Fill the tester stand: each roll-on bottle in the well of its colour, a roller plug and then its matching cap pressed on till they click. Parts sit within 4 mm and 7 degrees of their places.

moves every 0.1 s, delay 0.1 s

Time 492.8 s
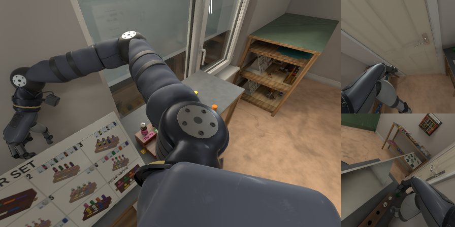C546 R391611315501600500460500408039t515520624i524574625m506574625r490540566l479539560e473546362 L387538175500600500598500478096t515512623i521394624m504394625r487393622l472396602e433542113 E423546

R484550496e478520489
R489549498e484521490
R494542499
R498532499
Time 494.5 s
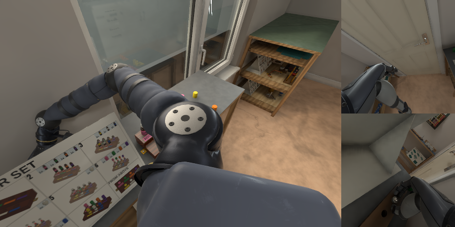C546 R384648313500600500460500408025t515526624i524565625m506566625r490540566l479539560e460566354 L387538175500600500598500478096t515512623i521394624m504394625r487393622l472396602e433542113 E423546

Rt500504500i500495500m500497501
Rt500504500i500494500m500496500
Rt500504500i500494500m500495500
Rt500504500m500495500
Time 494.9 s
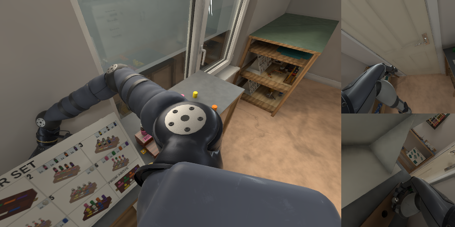C546 R384648313500600500460500408015t515530624i524559626m506561625r490540566l479539560e460567354 L387538175500600500598500478096t515512623i521394624m504394625r487393622l472396602e433542113 E423546

Rt500499500i500499499m500495500
Rt500501500i499496499m500499500
Rt501509498i499493498m500497498r500500499l500500499
Rt502518495i498490497m499494497r500500497l500500497
Rt502522493i498488496m499491496l501500497
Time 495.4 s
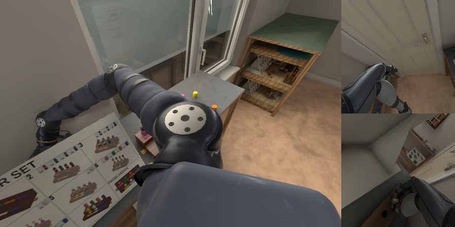C546 R384648313500600500460500408013t515530625i524557626m507558625r490540565l479539559e460567354 L387538175500600500598500478096t515512623i521394624m504394625r487393622l472396602e433542113 E423546

Rr500500497
Ri497487496m500491496r500500497l501501497
hold
Rr500500497l500500498
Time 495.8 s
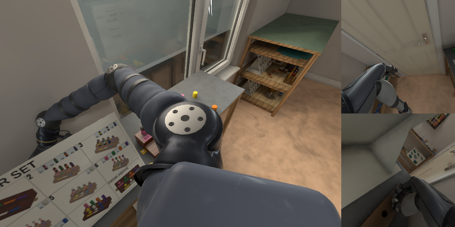C546 R384648313500600500460500408011t515531624i525557626m506557625r490540561l479539556e460567354 L387538175500600500598500478096t515512623i521394624m504394625r487393622l472396602e433542113 E423546

Rt503521493i497488495r500500497l500500498
R500500500
R500490501e500491502
R501476501r499501498l500501498e503483505
